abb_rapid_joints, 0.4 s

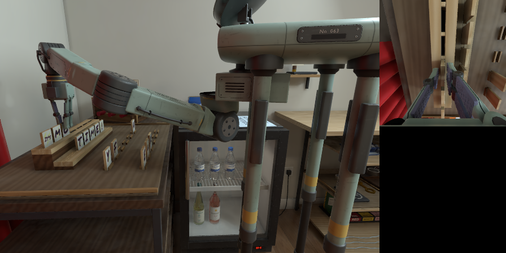R joints -50 110 78 75 73 106 44, 784 101 1005, 0 0 -100, -96 -29 0, 17. Torso joints 594. Base. Camera 143 731 1200, 24 -94 -26, -97 -25 0
MoveAbsJ [-50.4,109.6,77.8,74.8,73.5,106.1,44.1], vmax, fine, tool0;
g_MoveTo 17.3;
Set_torso [594.0];
Set_base [0.0,0.0,0.0];

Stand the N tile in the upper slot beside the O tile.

MoveAbsJ [-50.1,110.1,77.5,74.0,73.2,106.7,44.4], vmax, fine, tool0;
g_MoveTo 20.1;
Set_base [-0.2,-0.1,0.0];
